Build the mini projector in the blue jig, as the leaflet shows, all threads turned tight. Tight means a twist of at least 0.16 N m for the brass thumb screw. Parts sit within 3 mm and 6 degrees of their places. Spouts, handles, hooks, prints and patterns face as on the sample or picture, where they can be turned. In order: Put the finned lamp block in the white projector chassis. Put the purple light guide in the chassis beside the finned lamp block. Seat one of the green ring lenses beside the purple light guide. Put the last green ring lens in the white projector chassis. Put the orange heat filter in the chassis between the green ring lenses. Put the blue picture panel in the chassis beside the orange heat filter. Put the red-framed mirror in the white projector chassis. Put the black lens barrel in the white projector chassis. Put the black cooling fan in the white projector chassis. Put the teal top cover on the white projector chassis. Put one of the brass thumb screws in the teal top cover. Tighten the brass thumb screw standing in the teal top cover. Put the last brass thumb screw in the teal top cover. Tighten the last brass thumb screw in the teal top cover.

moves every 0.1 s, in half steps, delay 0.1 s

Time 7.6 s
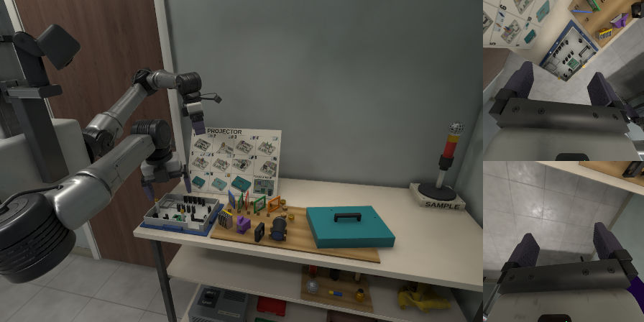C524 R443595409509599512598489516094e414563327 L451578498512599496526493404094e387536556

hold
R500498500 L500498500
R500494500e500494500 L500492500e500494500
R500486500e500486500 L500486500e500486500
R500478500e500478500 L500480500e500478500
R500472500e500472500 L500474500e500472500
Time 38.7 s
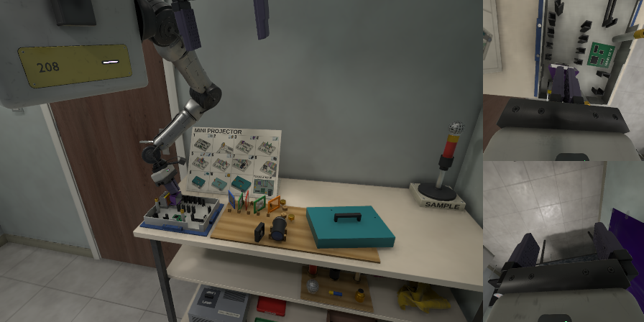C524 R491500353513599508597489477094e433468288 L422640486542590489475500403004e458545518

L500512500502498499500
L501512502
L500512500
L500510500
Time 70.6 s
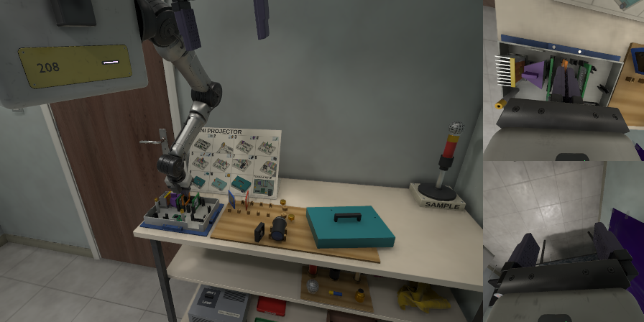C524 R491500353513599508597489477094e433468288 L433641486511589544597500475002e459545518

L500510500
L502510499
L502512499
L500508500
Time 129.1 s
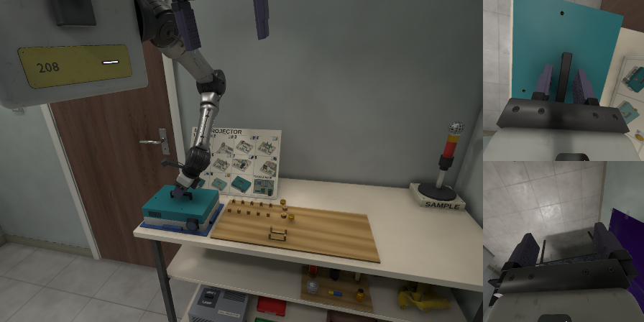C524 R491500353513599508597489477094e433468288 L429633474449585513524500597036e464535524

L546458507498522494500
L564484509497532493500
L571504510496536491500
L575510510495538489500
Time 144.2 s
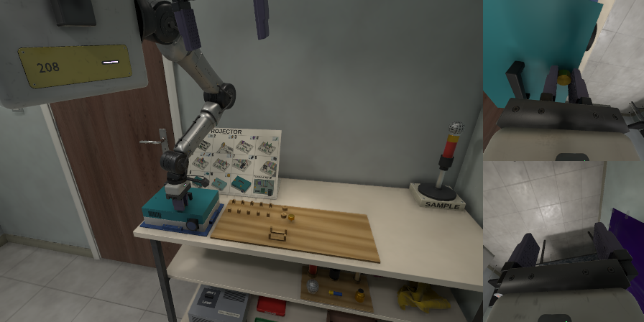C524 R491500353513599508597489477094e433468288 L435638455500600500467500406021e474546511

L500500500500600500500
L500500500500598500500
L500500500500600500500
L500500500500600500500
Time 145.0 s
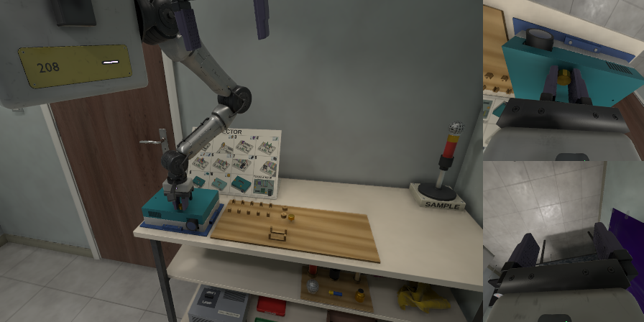C524 R491500353513599508597489477094e433468288 L435638455500600500406500533021e490548497

hold
hold
hold
hold
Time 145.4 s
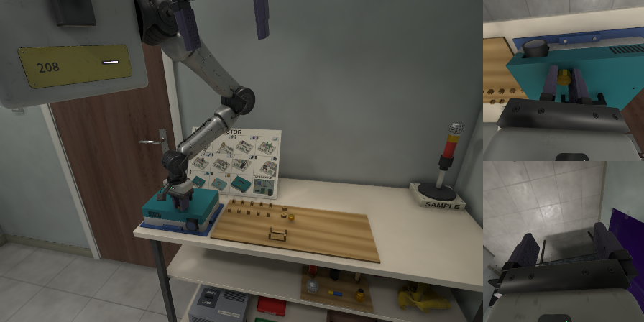C524 R491500353513599508597489477094e433468288 L435638455500600500413500549022e491548496

hold
L500500500500500500510
L500500500500500500508
hold
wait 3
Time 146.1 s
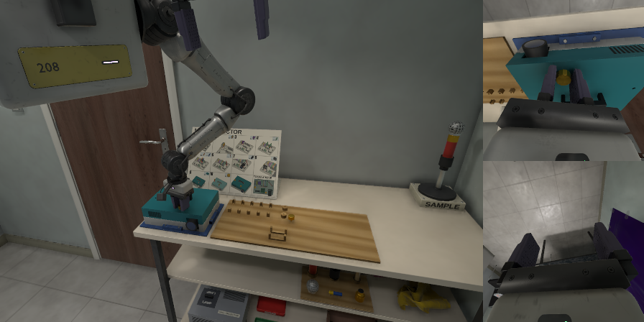C524 R491500353513599508597489477094e433468288 L435638455500600500413500549030e491548496

L500500500500476500500
L500500500500432500500
L498500501500400500500
L498500501500390500500
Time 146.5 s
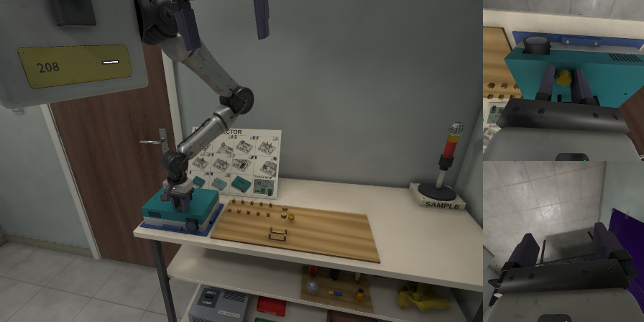C524 R491500353513599508597489477094e433468288 L435638454500600500404500528030e489548498

L500500500500390500500
L500500500500390500500
L500500500499390498500
L500500500499390498500
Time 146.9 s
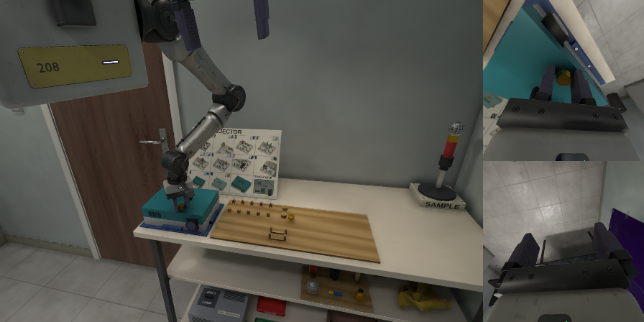C524 R491500353513599508597489477094e433468288 L435638455500600500420500440030e479547507

L500500500500390500500
L500500500500390500500
L500500500500390500500
L500500500500390500500
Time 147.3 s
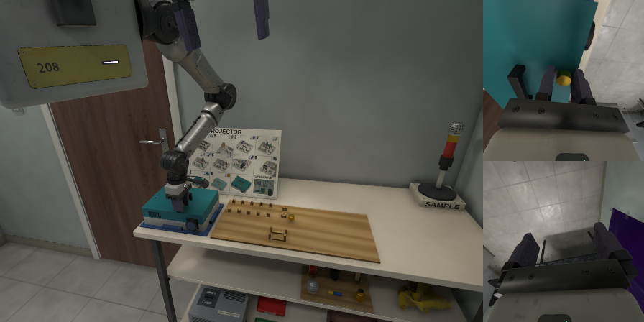C524 R491500353513599508597489477094e433468288 L435638455500600500489500401030e470546513

L500500500500390500500
L499500498500390500500
L498500501500390500500
L500500500499390498500
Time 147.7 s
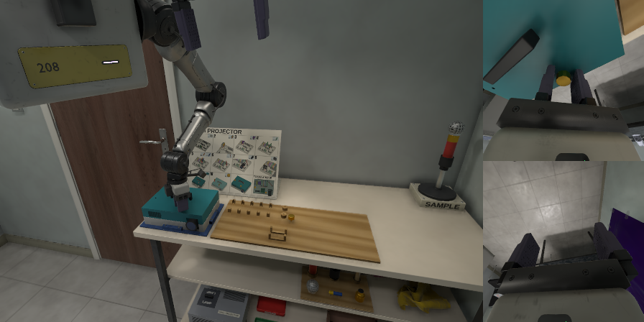C524 R491500353513599508597489477094e433468288 L435638455499600500566500424030e460545518

L500500500502390499500
L500500500502390499500
L500500500500390500500
L498500501499390498500
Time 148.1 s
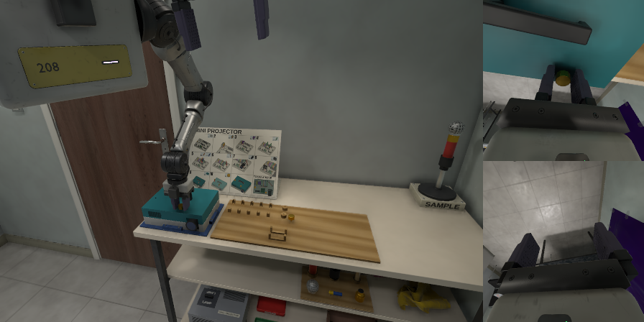C524 R491500353513599508597489477094e433468288 L435638455500600500600500497030e445545521

L500500500499390498500
L499500498500390500500
L500500500500392500500
L499500498500392500500
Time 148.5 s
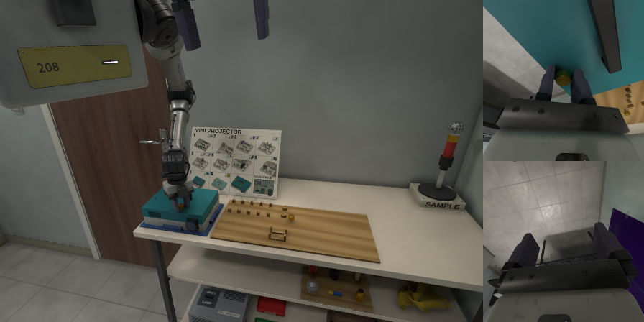C524 R491500353513599508597489477094e433468288 L435638455500600500577500564030e430544521

L497500499500390500500
L499500498502390499500
L500500500502390499500
L500500500499392498500e397500432
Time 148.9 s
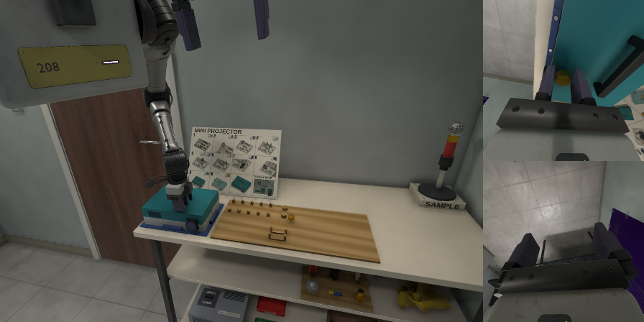C524 R491500353513599508597489477094e433468288 L435638455499600500505500600030e406543514

L500500500499416498500
L500500500502458499500
hold
hold
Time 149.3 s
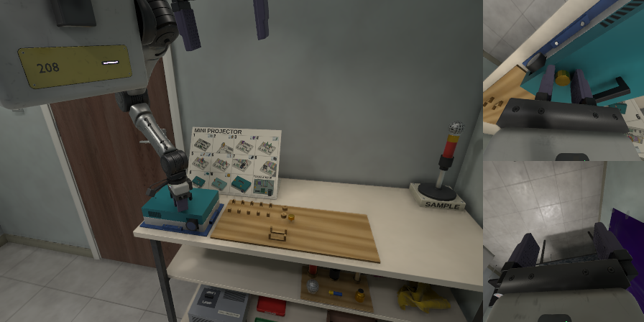C524 R491500353513599508597489477094e433468288 L435638455500600500448499585030e389543502

hold
L499500498500502500488
hold
hold
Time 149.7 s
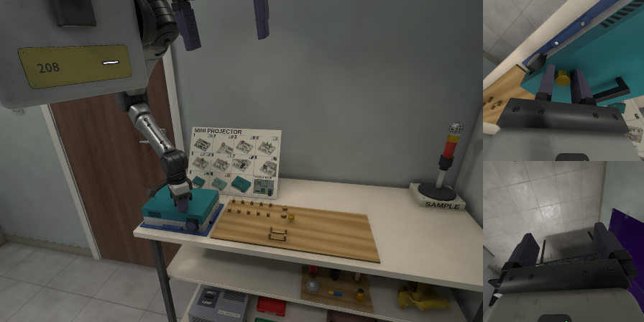C524 R491500353513599508597489477094e433468288 L435638455500600501449499586030e389543502

hold
L500500500500500500493
hold
L500500500500524500500
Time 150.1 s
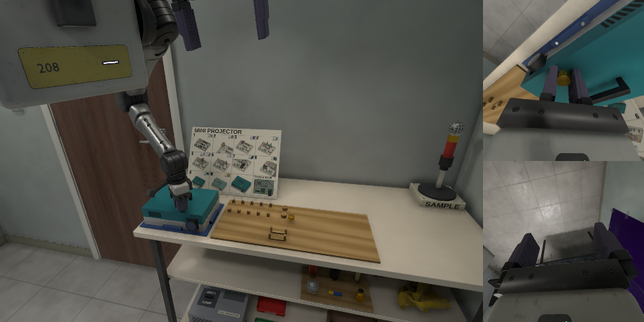C524 R491500353513599508597489477094e433468288 L435638455500600501449499586022e389543502

L502500499498568501500
L503500501498600501500e603500573
L503500501498610501500
L502500499498612501500
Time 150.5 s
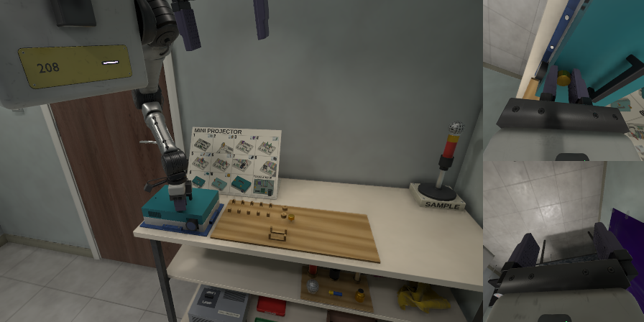C524 R491500353513599508597489477094e433468288 L435638455500600500510500600022e407544514

L500500500498612501500
L500500500498614501500
L500500500498612501500
L500500500500612500500
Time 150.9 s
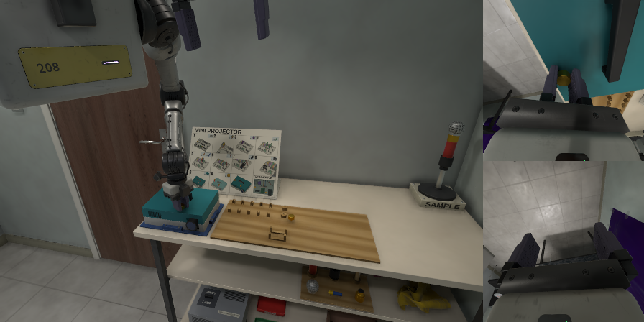C524 R491500353513599508597489477094e433468288 L435638455500600500580500560022e430544521

L500500500501612502500
L500500500501612502500
L500500500501610502500
L500500500501610502500
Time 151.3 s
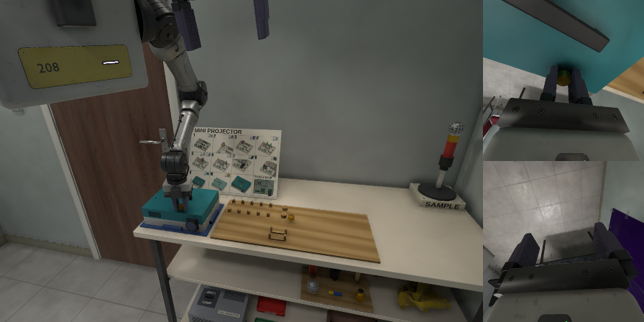C524 R491500353513599508597489477094e433468288 L435638455500600500598500481022e449545520

L500500500501610502500
L500500500501610502500
L500500500501612502500
L500500500501612502500
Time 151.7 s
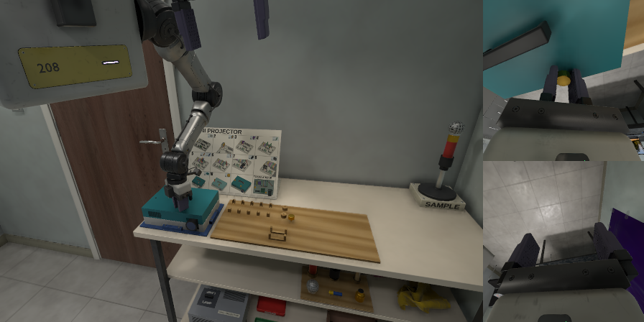C524 R491500353513599508597489477094e433468288 L435638454500600500553500415022e463546516

L500500500501612502500
L500500500500610500500
L501500502502610499500
L501500502502610499500
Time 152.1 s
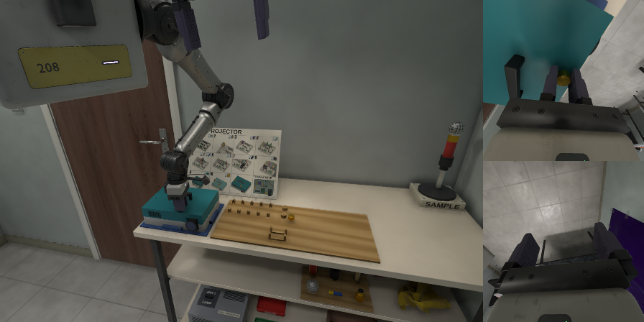C524 R491500353513599508597489477094e433468288 L435638454500600500473500404022e473546511

L501500502500612500500
L501500502500612500500
L501500502502610499500
L501500502500610500500
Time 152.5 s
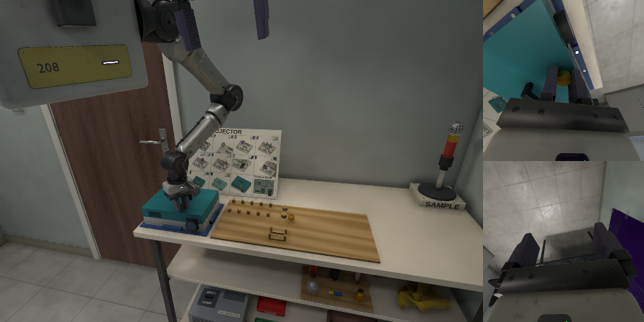C524 R491500353513599508597489477094e433468288 L435638454500600500416500446022e480547507

L501500502500612500500
L501500502500612500500
L500500500500612500500
L500500500500586500500
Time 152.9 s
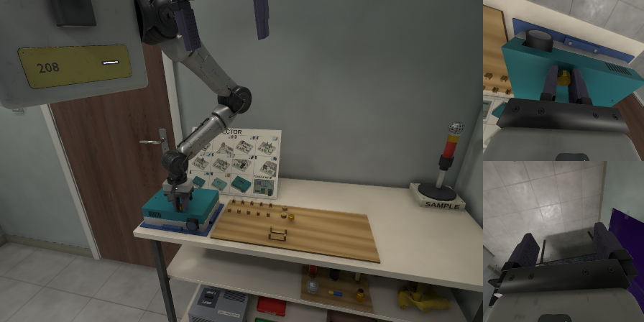C524 R491500353513599508597489477094e433468288 L435638455500600500407500536022e489548497

L500500500500542500500
hold
hold
hold
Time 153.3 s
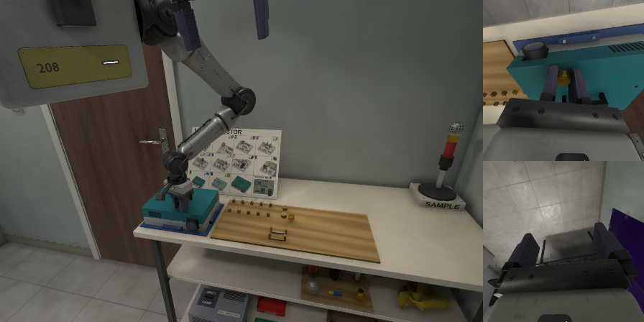C524 R491500353513599508597489477094e433468288 L435638455500600500415500553022e491548495

hold
L500500500500500500510
L500500500500500500509
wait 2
L500500500500492500500
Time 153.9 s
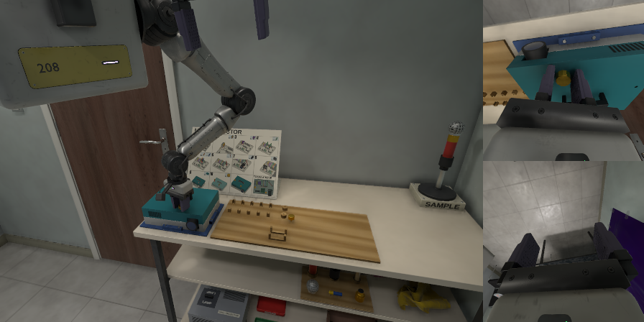C524 R491500353513599508597489477094e433468288 L435638455500600500415500552032e491548495

L500500500500454500500
L500500500500414500500
L499500503500394500500
L500500500500390500500
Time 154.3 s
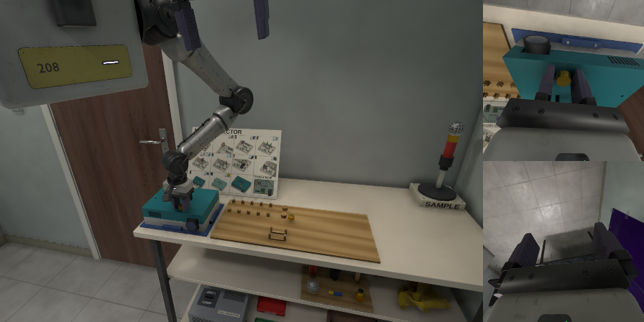C524 R491500353513599508597489477094e433468288 L435638455500600500403500522031e488548499

L500500500500388500500
L500500500499388498500
L500500500501390497500
L500500500500390500500
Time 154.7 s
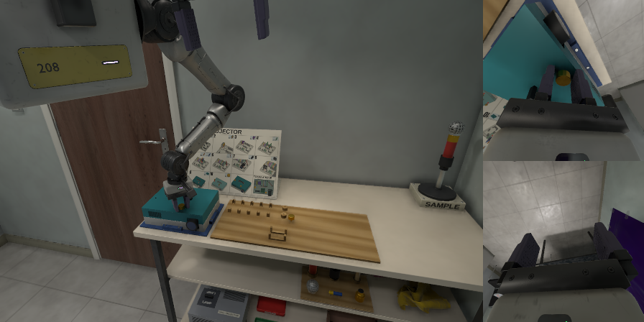C524 R491500353513599508597489477094e433468288 L435638455500600500418500443031e480547506

L500500500500390500500
L501500502500390500500
L499500498500390500500
L500500500500390500500
